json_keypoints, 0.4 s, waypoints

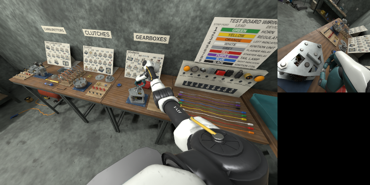R 611 -354 111, 0 0 -100, 60 80 -1, 5, tips 19 33 106, 18 60 109, 7 45 63, -10 42 56, -22 42 51. Base. Head -29 46. Camera 63 -43 688, 61 -33 -72, -48 -88 0
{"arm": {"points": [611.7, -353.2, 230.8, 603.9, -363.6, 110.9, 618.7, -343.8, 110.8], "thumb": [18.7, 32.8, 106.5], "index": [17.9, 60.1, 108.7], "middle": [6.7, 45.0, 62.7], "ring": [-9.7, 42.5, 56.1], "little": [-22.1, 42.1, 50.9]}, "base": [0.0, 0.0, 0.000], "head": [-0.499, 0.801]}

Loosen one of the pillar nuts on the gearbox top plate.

{"arm": {"points": [612.8, -352.8, 232.3, 604.0, -364.1, 112.3, 620.4, -342.4, 112.2], "thumb": [18.8, 29.7, 106.6], "index": [17.9, 62.9, 108.8], "middle": [6.7, 44.3, 63.1], "ring": [-9.7, 43.0, 55.8], "little": [-21.8, 42.2, 50.7]}}
